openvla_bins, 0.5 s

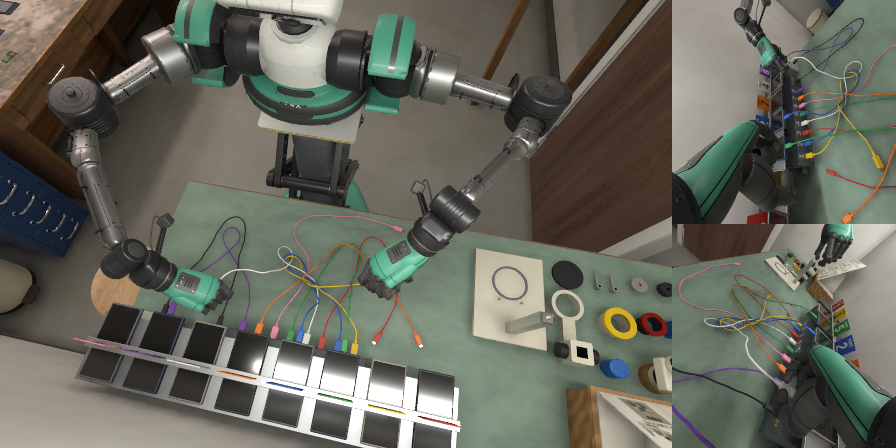R -276 165 778, -1 49 87, 98 18 -9, 2, tips 18 34 106, 19 57 108, 6 45 62, -10 43 56, -22 42 51. L 104 127 688, 9 71 70, 97 -21 9, 14, tips 17 -26 106, 17 -68 108, 6 -44 75, -10 -40 66, -21 -39 60. Base. Camera 909, 0 -42 -91

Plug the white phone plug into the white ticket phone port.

132 151 134 128 128 128 0 128 128 128 128 128 128 128 128 128 128 128 128 128 128 128 128 128 128 128 128 128 40 128 128 128 128 128 128 128 128 128 128 128 128 128 128 128 128 128 128
